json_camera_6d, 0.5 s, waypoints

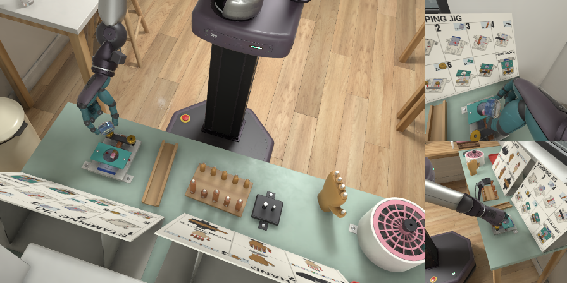R -287 -42 983, 27 84 47, -82 46 -34, 22, tips 15 21 124, 15 72 125, 7 45 63, -10 43 56, -22 42 51. Base. Camera 942, 7 -53 -84
{"arm": {"position": [-0.287, -0.042, 0.983], "rotation": [0.497, 0.300, -0.814, -0.825, 0.456, -0.335], "gripper": 0.022, "thumb": [0.015, 0.021, 0.124], "index": [0.015, 0.072, 0.125], "middle": [0.007, 0.045, 0.063], "ring": [-0.010, 0.043, 0.056], "little": [-0.022, 0.042, 0.051]}, "base": [0.000, 0.000, 0.000]}

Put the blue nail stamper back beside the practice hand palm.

{"arm": {"position": [-0.153, 0.023, 0.944], "rotation": [0.109, 0.732, -0.673, -0.993, 0.051, -0.104], "gripper": 0.007, "thumb": [0.016, 0.034, 0.122], "index": [0.017, 0.060, 0.122], "middle": [0.007, 0.045, 0.063], "ring": [-0.010, 0.043, 0.056], "little": [-0.022, 0.042, 0.051]}, "base": [0.000, 0.000, 0.000]}
